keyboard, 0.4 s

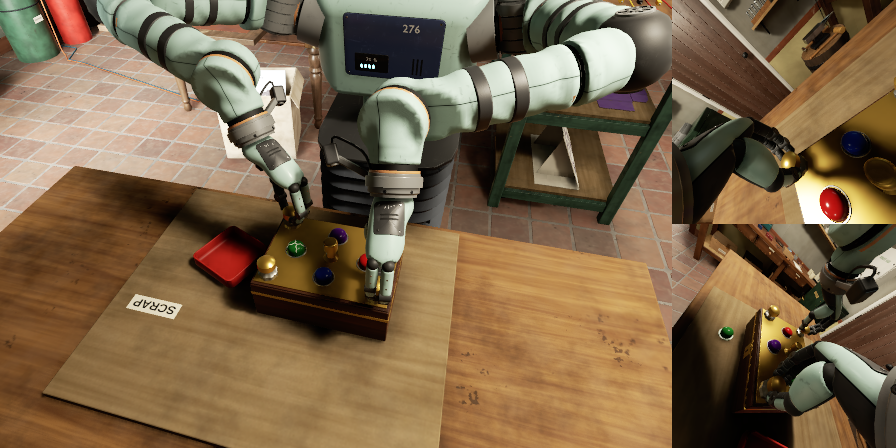R -75 442 477, -1 100 0, 66 1 -75, 17, tips 13 25 104, 21 54 106, 5 54 105. L 44 442 342, -1 100 0, 6 0 100, 17, tips 13 -25 104, 20 -55 105, 5 -56 104. Base. Camera 558, -1 70 71, 100 2 0

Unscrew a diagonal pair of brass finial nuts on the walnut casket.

R> q47 x15 L> a1 f1 q47 x15
